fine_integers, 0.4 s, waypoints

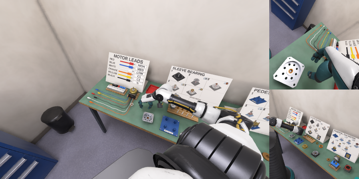R 374 -359 78, 0 0 -100, 76 65 0, 37, tips 15 21 125, 24 73 125, 6 73 125, -9 40 66, -21 39 60. Base. Head -34 45. Camera 68 -50 708, 58 -39 -72, -56 -83 1
37428,-35926,7841,-13151,-28491,34,3684,1513,2089,12452,2385,7279,12536,623,7268,12526,-944,3987,6609,-2120,3906,5985,0,0,0,-5929,7861

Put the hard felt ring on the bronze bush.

37288,-35939,7856,-13172,-28520,-10,3700,1526,2067,12454,2382,7285,12534,620,7274,12523,-946,3988,6611,-2104,3907,5997,3924,3503,1124,-5928,7861
